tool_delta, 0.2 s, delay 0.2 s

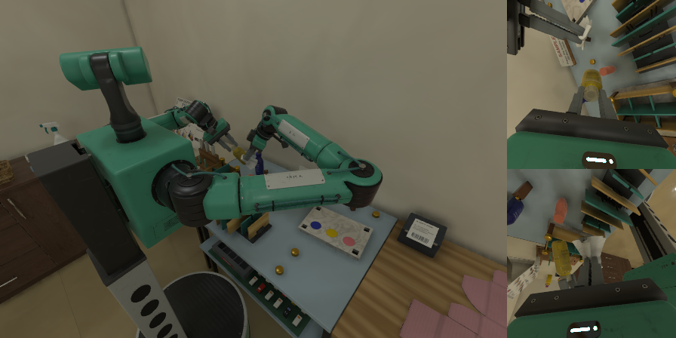R -54 484 803, -54 83 12, -13 6 -99, 3. L -122 479 888, 57 82 11, -81 58 -10, 28. Base. Camera 772, -3 56 83, 100 6 0

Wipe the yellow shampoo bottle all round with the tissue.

R500474507517501507501 L500500500500500500472 B500500500
